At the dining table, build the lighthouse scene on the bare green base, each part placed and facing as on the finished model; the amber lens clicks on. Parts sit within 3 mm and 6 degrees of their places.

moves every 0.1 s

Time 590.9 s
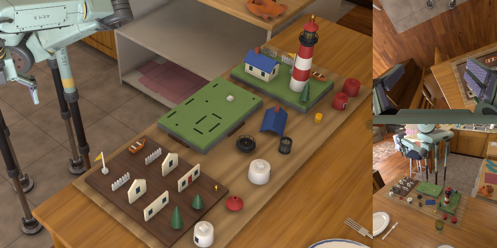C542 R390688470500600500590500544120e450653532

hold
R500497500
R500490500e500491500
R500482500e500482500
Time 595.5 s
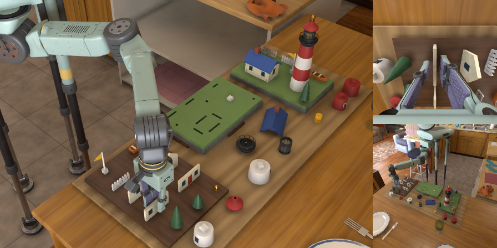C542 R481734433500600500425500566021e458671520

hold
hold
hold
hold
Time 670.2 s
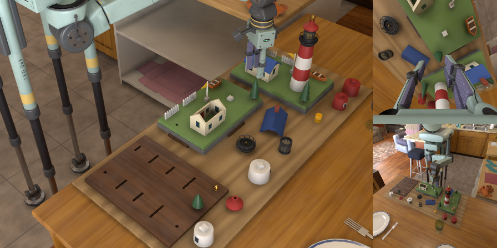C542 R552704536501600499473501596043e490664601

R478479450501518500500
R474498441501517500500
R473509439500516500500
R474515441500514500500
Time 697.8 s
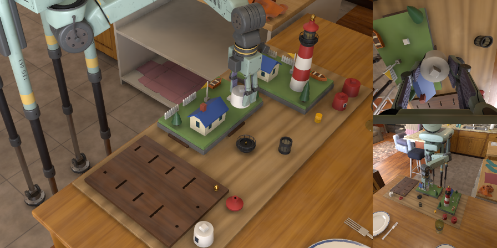C542 R539714520501600499565499424056e490657593

R491501544501466501500
R492507541501466501500e484503533
R492518536500466500500e487514532
R493526532500467500500e488516529
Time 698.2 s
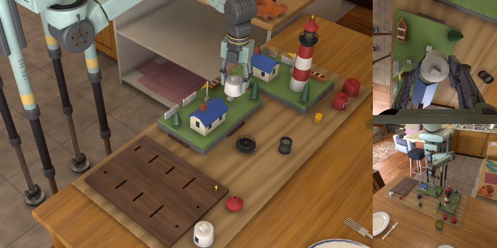C542 R536718536501600500593499462056e484659608

R495527523500474501500
R497524515500480501500
R499514507500489500500
R499505502
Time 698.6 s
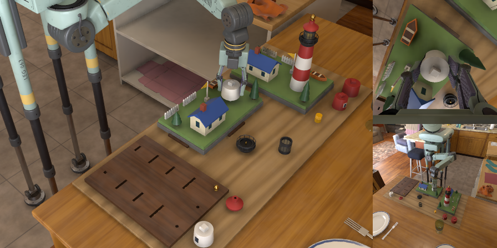C542 R535726541500600500599500486056e481662614

hold
hold
R500500500
R500502500
R501504500
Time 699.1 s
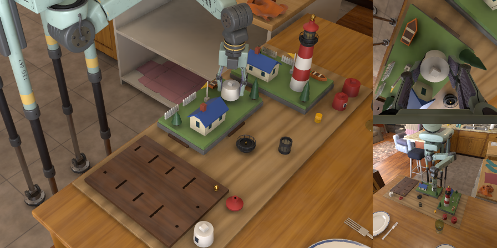C542 R535727541500600500599500485056e481662614

R501506500501499500500
R500506500
R500506500
R500505500
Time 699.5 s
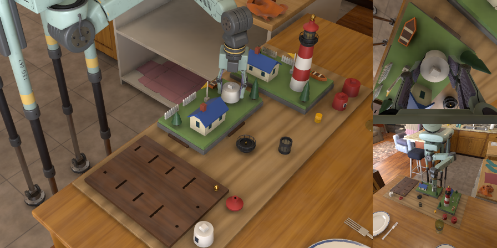C542 R535729541500600501599500486056e481663613

R500505500
R500505500
R500503500
hold
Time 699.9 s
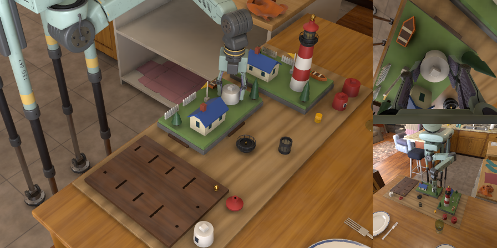C542 R535731541500600501599500486056e482664613

hold
R500500500500500500512
hold
hold
hold
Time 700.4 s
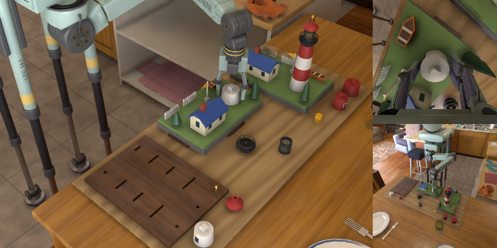C542 R535731541500600501599500486067e482664613

hold
hold
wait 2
R500492500
R500484500
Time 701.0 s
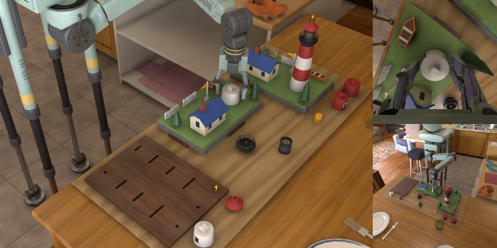C542 R535729541500600501599500486068e482663613

R500476500
R501474500
R505471496
R510469491500499500500
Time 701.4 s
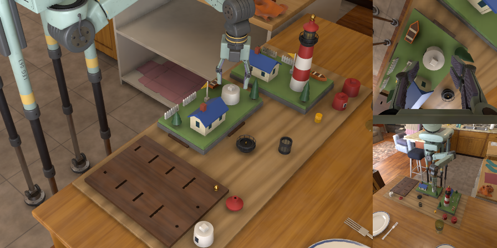C542 R536718540500600501599500486068e481659612

R517462485
R523458480500499500503
R527457476500499500500
R529460474500498500500
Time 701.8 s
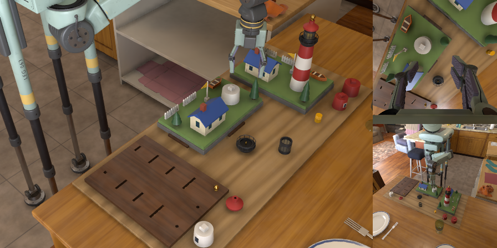C542 R544703533500600501599500488071e485653600

R530463473
R528469475500498499500
R523480480
R516491486
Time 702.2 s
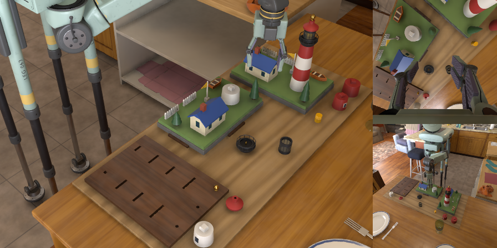C542 R556690523500600500600500490071e491649583

R510498493
R504500497
R500500500
R499500500499500500500
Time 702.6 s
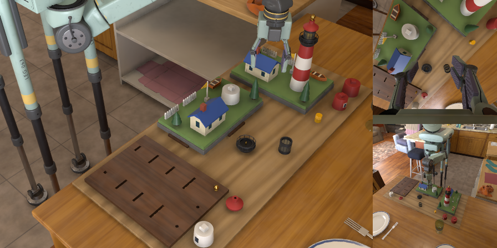C542 R557690521500600501600500490071e492650579

R500500500
hold
B502503500
B505509500
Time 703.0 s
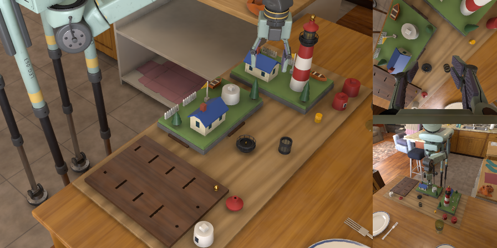C542 R558690521500600500600500490071e492650580

B509516500
B513522500
B517527500
B519532501
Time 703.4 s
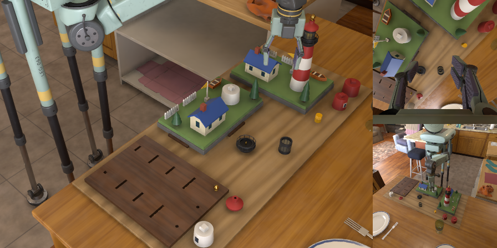C542 R569690525500600500600500490071e501650583

B521537501
B524540501
B525542500
B526544500
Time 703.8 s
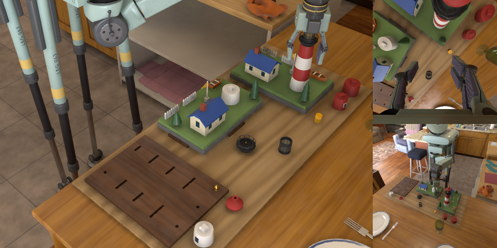C542 R587690531500600500600500491071e518650589

B526545500
B526544501
B525542501
B523538501
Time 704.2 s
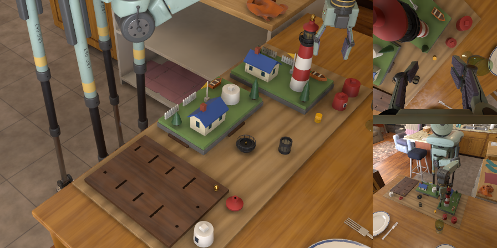C542 R607690538500600500600500491071e538650595

B521535500
B519531500
B515526500
B512520501
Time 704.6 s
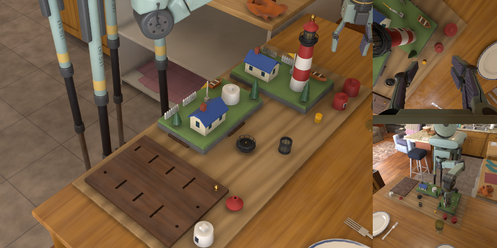C542 R620690543500600500600500491071e553650600

B508514500
B504507500
hold
hold
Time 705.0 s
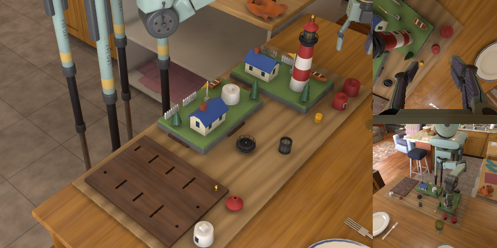C542 R623690544500600500600500491071e557650602

hold
hold
hold
hold
R505505505
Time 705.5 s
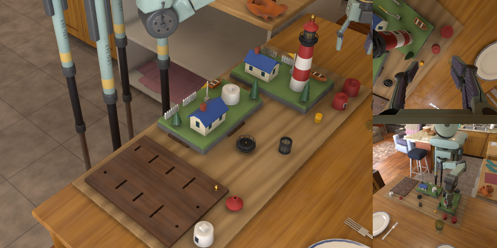C542 R623690544500600500600500491071e557650601

R510513511
R515528517501499500500
R517540519
R518550520500499500500
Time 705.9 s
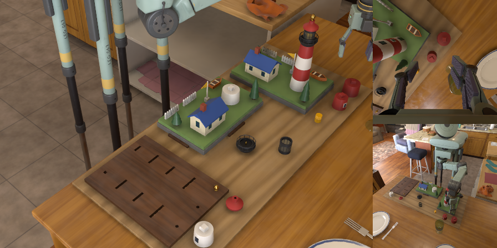C542 R629702550500600501600500492071e558655604

R518553520500499500500
R517551519500499499500
R516547517500499499500
R512537514
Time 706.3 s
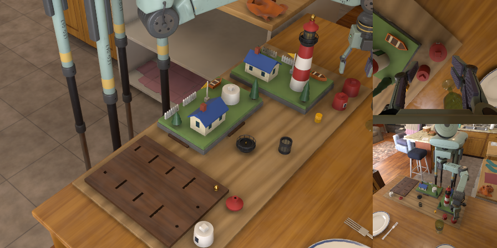C542 R636723558500600500600500493071e561665608

R509526509500499500500
R504513504
R502504501
hold
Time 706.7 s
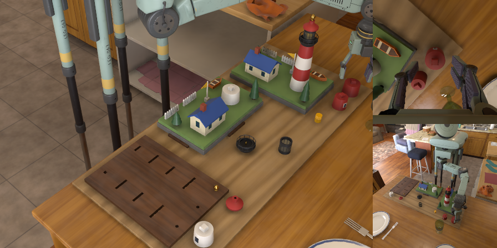C542 R638728560500600500600500494071e562669608

hold
R500510500
R500521501
R500528501
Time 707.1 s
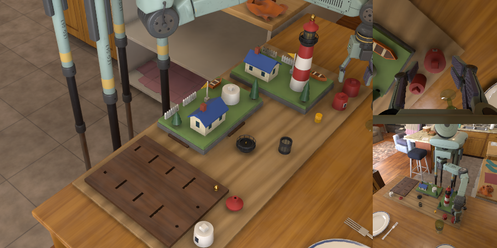C542 R638733560500600500600500494071e562671609

R500526500
R500516499
R500506500
hold
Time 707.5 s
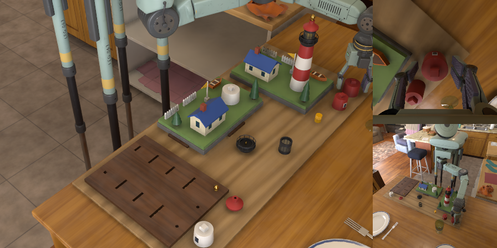C542 R638739560500600500600500494071e562674609

R500499500500500499476
hold
R500500500500500500500
hold
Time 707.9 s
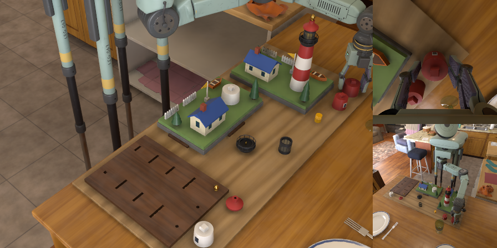C542 R638738560500600500600500494056e562674610

hold
hold
hold
R500500500500500500495
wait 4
R500496500
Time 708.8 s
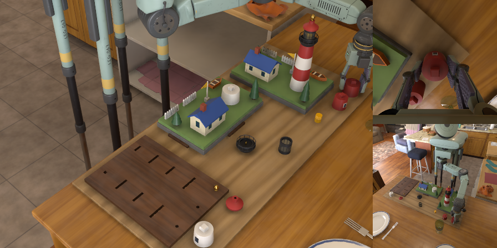C542 R638738560500600500600500494051e562674609

R500490500500502500500
R500481500500511500500
R500474500500521500500
R500467500500529500500
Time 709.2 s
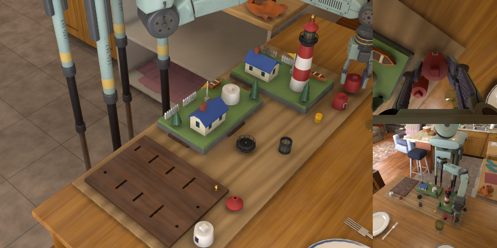C542 R638732560500600500598500479051e562671609

R500463500500534500500
R499462499500535500500
R498464499500535500500
R496467498500535500500
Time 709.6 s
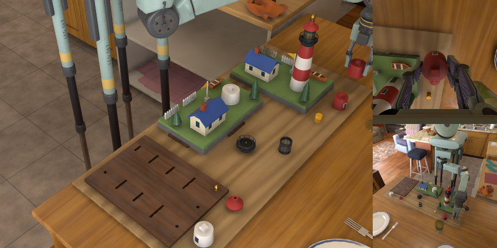C542 R637719560501600500581499441051e561665608

R493470497500536500500
R490474495500536500500
R488477493500536500500
R485481491500536500500
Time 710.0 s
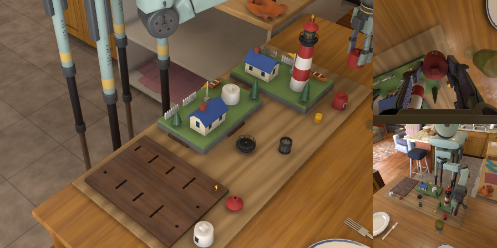C542 R634706558501600500536499407051e559660608

R482484490500536500500
R479488489501536500500
R477490488500536500500
R475494486500536501500
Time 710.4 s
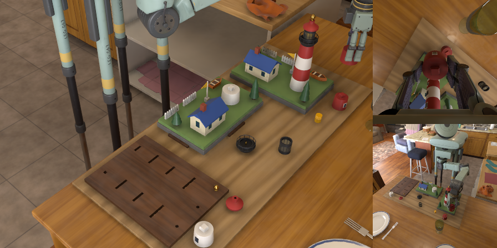C542 R625700553501600500486500401051e558658611

R473497485500536501500
R471500484500536501500
R469501483500535500500
R469501483500535500500
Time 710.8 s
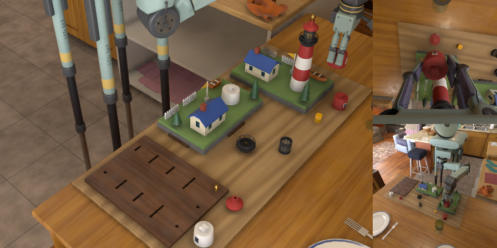C542 R614700547501600499439500421051e556658614

R469501483500536501500
R468502484500536501500
R468502486500535501500
R467502488500536501500
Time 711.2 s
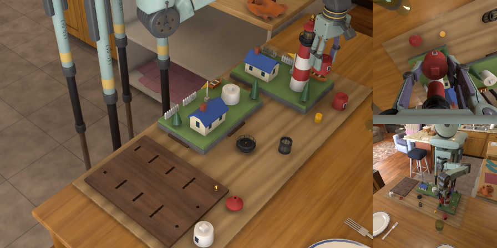C542 R601700540501600500408500460051e556660617

R468501490500536501500
R467501491500536500500e498502506
R467502493500535500500e496495505
R467502495500535501500e496497506
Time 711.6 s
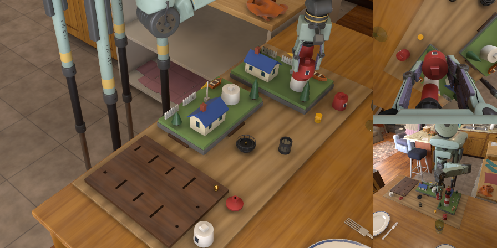C542 R587701537501600500401501510051e555660619

R466502497500535501500
R466501499500536501500
R466501501500536501500e497501508
R466502502500536501500e494495509
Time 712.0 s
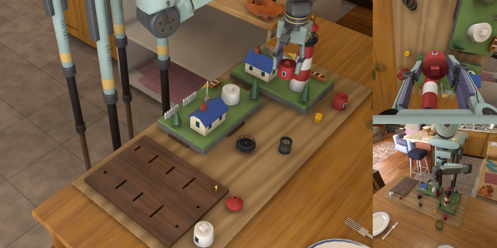C542 R573702536500600500418500558051e554662622

R465501503500535500500e495498509
R465501505500535500500e497504507
R465502505501535501500e494496508
R465503505501536501500e495496507
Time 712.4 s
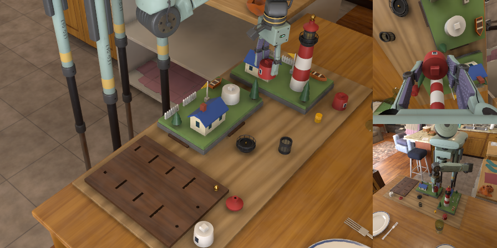C542 R559703538500600500457500590051e552661626

R466502505500535501500
R468504504500535501500e499504505
R470506504500535500500e496498505
R470508504500536500500e500504502
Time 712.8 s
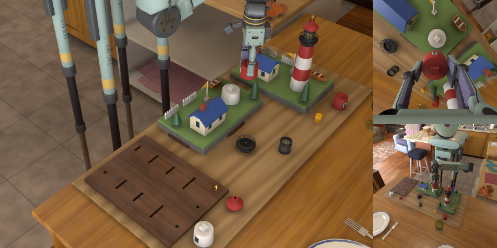C542 R545704539500600500506500600051e551661628

R473511504500535501500e504513500
R478516503501535501500e502506501
R483520503501534500500e502507500
R489521502500528500500e504513501
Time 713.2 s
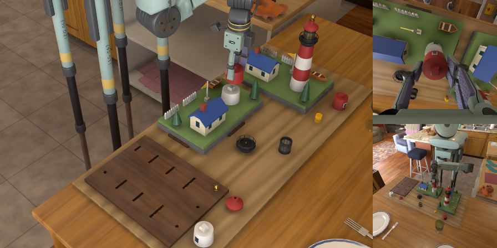C542 R536710541500600501553499585051e552664628

R496519500499520501500
R500512500500511501500
R500504500500504500500
hold
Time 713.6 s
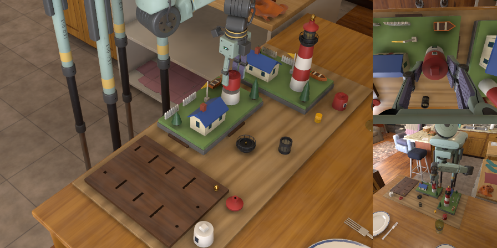C542 R535716541500600500568500573051e553669628

hold
hold
R500500500500501500500
R500501500
R500503500500501500500
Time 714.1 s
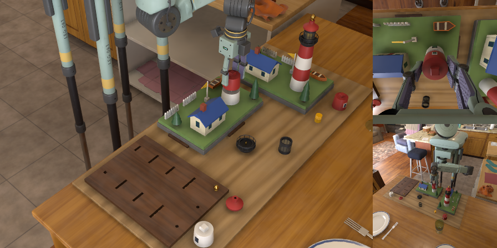C542 R535716541500600500569500573051e553669628

R500505500
R500505500
R500505500
R500505500
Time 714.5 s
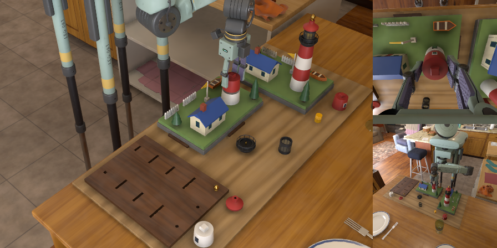C542 R535718541500600500569500572051e553671628

R500505500
hold
hold
hold
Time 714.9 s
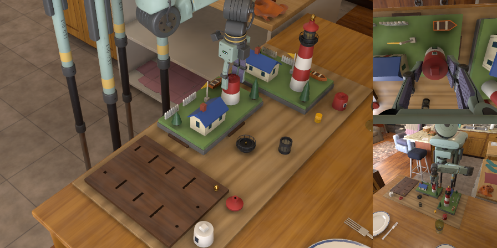C542 R535719541500600500569500573051e553671628

R500500500500500500512
hold
hold
hold
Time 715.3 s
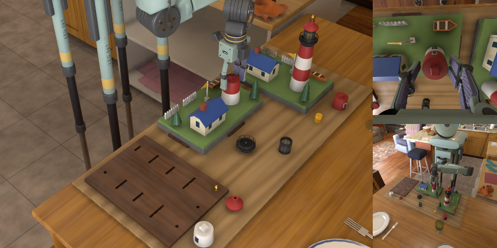C542 R535719541500600500569500573063e553671628

hold
hold
R500492500
R500484500
R500476500
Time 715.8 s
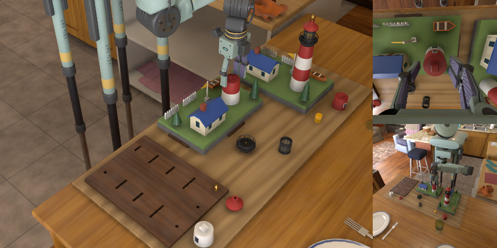C542 R535715541500600500569500573063e553670628

R499475498500499500500
R497480484500495500500
R494488468500491500500
R491497451501485500500e513470450
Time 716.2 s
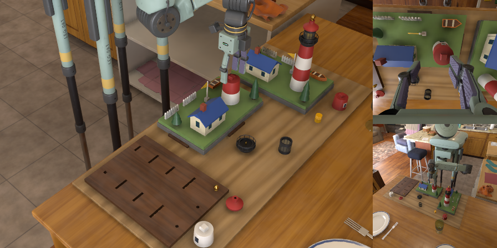C542 R533708533500600500562500578063e555663621

R489502441500481500500e511469440
R488505437500479500500e514485432
R488507438499479500500e513498432
R488508437499479500500e510505431
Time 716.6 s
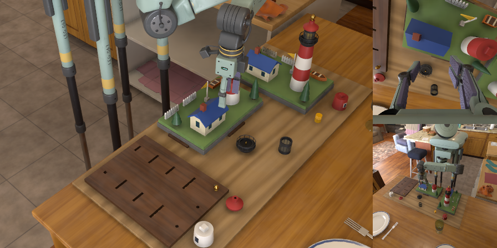C542 R528710507500600501537499593063e560655594

R488508437499479499500e505509432
R488507436499479500500e499507435
R488508437499479500503
R488507436499479499500
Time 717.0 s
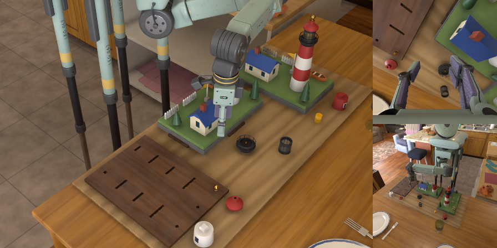C542 R523713481499600502508498600066e560657567

R488508436499479499500
R489508437498479500500
R489508435498478500500
R488508435499478499500
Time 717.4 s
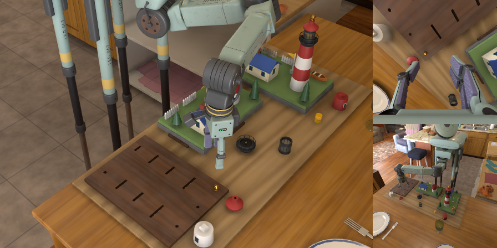C542 R518716455499600501478499598066e551657542

R488508437499479499500
R488509437499479500500
R489510438499479500500
R490514440499479499500
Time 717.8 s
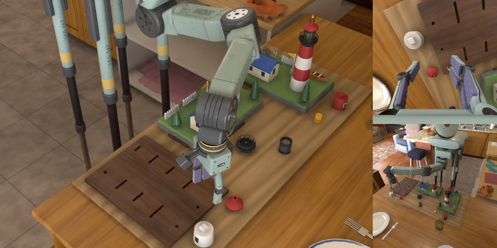C542 R513719430499600502451498587066e536662520

R490518444499480499500
R493521458498484499500
R497521475498490499500
R500514490499495499500
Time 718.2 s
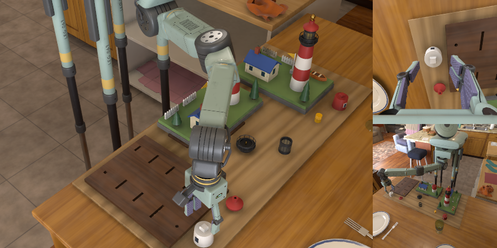C542 R511727415499600501434499576066e519670505

R501507496
hold
hold
R500511500
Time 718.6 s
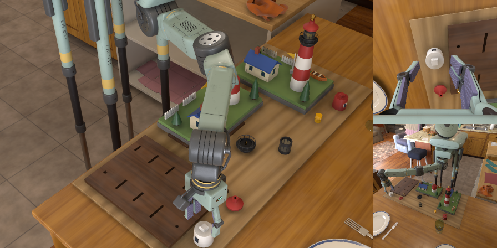C542 R511728415500600500434500575066e518671504

R500521500
R500529500
R501526500
R500516500
